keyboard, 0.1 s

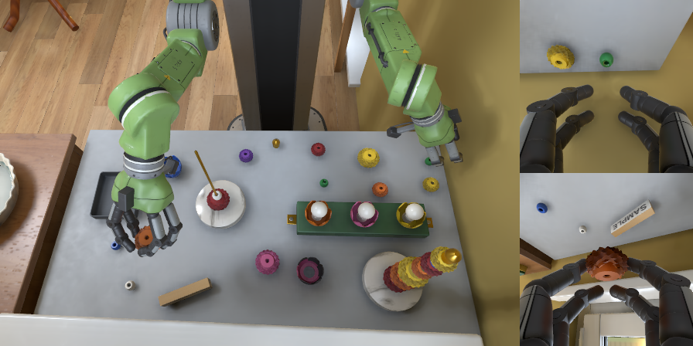R -239 567 136, -22 78 -58, 93 0 -36, 40, tips 18 -27 147, 18 29 146, -18 11 143, -18 -11 143. L 394 675 372, 60 80 -7, 11 0 99, 31, tips 18 24 146, 18 -24 146, -18 -24 146, -18 24 146. Base. Camera 753, -5 90 43, 100 5 0

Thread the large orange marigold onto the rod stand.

R> d5 r21 s4 e1 j1 x15 L> x1
